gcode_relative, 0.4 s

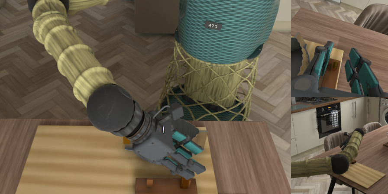R 802 92 140, -27 66 -70, 92 38 0, 39. Camera 1210 147 710, -67 -27 -69, -39 92 2

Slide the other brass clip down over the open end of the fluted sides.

G91 G1 X0.5 Y0.5 Z-19.6 A0.3 B0.7 C0.0 S39.0
